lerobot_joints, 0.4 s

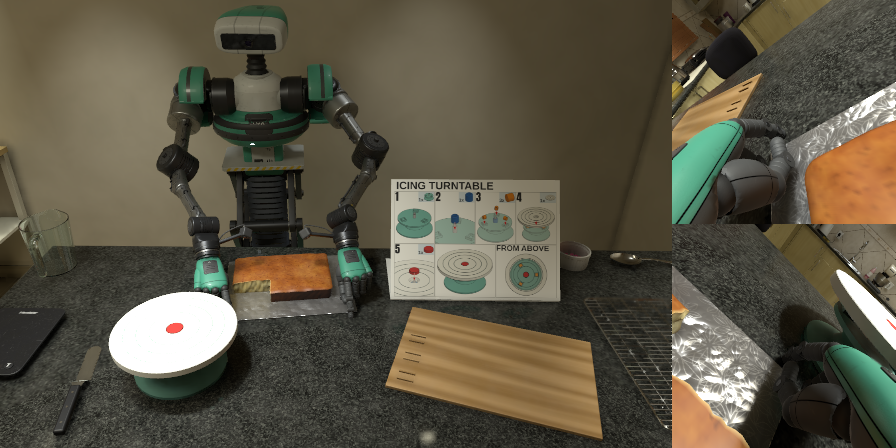R joints 63 7 -53 39 32 -39 19, 725 -73 -4, 19 3 -98, 96 22 19, 0, tips 32 78 94, 29 111 121, 5 40 64, -10 37 59, -22 37 54. L joints 64 30 -68 58 29 -45 53, 707 239 -5, 20 2 -98, -96 -17 -20, 0, tips 33 -78 94, 29 -110 122, 6 -40 64, -10 -38 59, -22 -38 54. Torso joints 323. Base. Camera 1747 133 787, -88 6 -48, 7 100 0
{"right_j1.pos": 62.9, "right_j2.pos": 6.7, "right_j3.pos": -52.9, "right_j4.pos": 39.4, "right_j5.pos": 32.3, "right_j6.pos": -38.6, "right_j7.pos": 18.8, "right_grip.pos": 0, "right_thumb_x.pos": 32.4, "right_thumb_y.pos": 78.3, "right_thumb_z.pos": 94.0, "right_index_x.pos": 28.9, "right_index_y.pos": 110.5, "right_index_z.pos": 121.2, "right_middle_x.pos": 5.4, "right_middle_y.pos": 40.0, "right_middle_z.pos": 63.5, "right_ring_x.pos": -9.8, "right_ring_y.pos": 37.2, "right_ring_z.pos": 58.5, "right_little_x.pos": -22.0, "right_little_y.pos": 37.4, "right_little_z.pos": 54.5, "left_j1.pos": 63.6, "left_j2.pos": 30.0, "left_j3.pos": -68.4, "left_j4.pos": 58.1, "left_j5.pos": 28.7, "left_j6.pos": -45.0, "left_j7.pos": 53.3, "left_grip.pos": 0, "left_thumb_x.pos": 32.8, "left_thumb_y.pos": -78.4, "left_thumb_z.pos": 94.4, "left_index_x.pos": 28.8, "left_index_y.pos": -110.5, "left_index_z.pos": 121.7, "left_middle_x.pos": 5.6, "left_middle_y.pos": -40.1, "left_middle_z.pos": 64.1, "left_ring_x.pos": -9.8, "left_ring_y.pos": -37.5, "left_ring_z.pos": 58.6, "left_little_x.pos": -22.2, "left_little_y.pos": -37.6, "left_little_z.pos": 54.4, "t1.pos": 323.1, "forward.pos": 0.0, "left.pos": 0.0, "turn_left.pos": 0.0}

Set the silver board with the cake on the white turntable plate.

{"right_j1.pos": 61.7, "right_j2.pos": 10.3, "right_j3.pos": -56.2, "right_j4.pos": 46.0, "right_j5.pos": 32.2, "right_j6.pos": -40.6, "right_j7.pos": 23.2, "right_grip.pos": 0, "right_thumb_x.pos": 32.3, "right_thumb_y.pos": 78.4, "right_thumb_z.pos": 94.0, "right_index_x.pos": 28.8, "right_index_y.pos": 109.1, "right_index_z.pos": 121.6, "right_middle_x.pos": 5.4, "right_middle_y.pos": 40.0, "right_middle_z.pos": 63.4, "right_ring_x.pos": -9.8, "right_ring_y.pos": 37.2, "right_ring_z.pos": 58.3, "right_little_x.pos": -21.4, "right_little_y.pos": 37.2, "right_little_z.pos": 54.9, "left_j1.pos": 62.6, "left_j2.pos": 32.2, "left_j3.pos": -68.4, "left_j4.pos": 62.2, "left_j5.pos": 28.5, "left_j6.pos": -47.0, "left_j7.pos": 54.3, "left_grip.pos": 0, "left_thumb_x.pos": 32.8, "left_thumb_y.pos": -78.3, "left_thumb_z.pos": 94.5, "left_index_x.pos": 28.8, "left_index_y.pos": -109.5, "left_index_z.pos": 121.7, "left_middle_x.pos": 5.6, "left_middle_y.pos": -40.2, "left_middle_z.pos": 64.0, "left_ring_x.pos": -9.9, "left_ring_y.pos": -37.5, "left_ring_z.pos": 58.5, "left_little_x.pos": -22.1, "left_little_y.pos": -37.7, "left_little_z.pos": 54.5, "t1.pos": 322.7, "forward.pos": 0.0, "left.pos": 0.0, "turn_left.pos": 0.0}
